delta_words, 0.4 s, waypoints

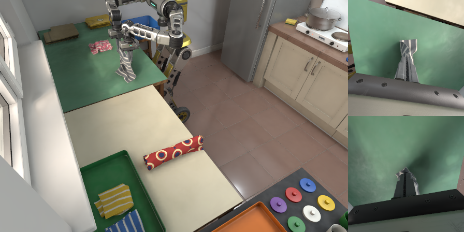R -378 769 1414, -8 100 -5, 85 9 52, 2. L -279 770 1254, -8 100 -4, -87 -9 -48, 3. Base. Camera 919, 0 72 70, 100 0 0

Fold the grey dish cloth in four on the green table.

R left 57 up 38 near 12 tipnear 2 cw 1 tipleft 3 open 3 L left 55 up 38 near 23 tipnear 2 ccw 1 tipleft 3 open 3 B500500500
